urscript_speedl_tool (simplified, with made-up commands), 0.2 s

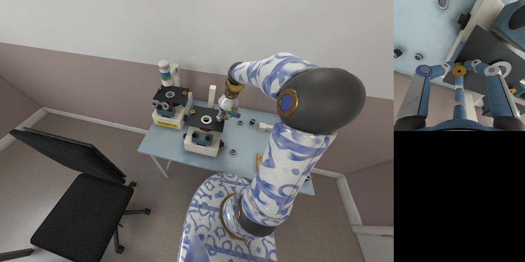R 137 526 448, -6 100 2, -97 -6 25, 20, tips 0 -18 146, 16 9 146, -15 8 146. Base. Camera 718, 0 83 56, 100 0 0

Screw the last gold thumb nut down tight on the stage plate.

speedl(in_tool([0.002, 0.000, -0.002, 0.00, -0.02, 0.17]), a=5)
rq_move(246)
set_thumb([0.000, 0.000, 0.000])
set_index([0.000, 0.000, 0.000])
set_middle([0.000, 0.000, 0.000])
set_base([0.000, 0.000, 0.00])
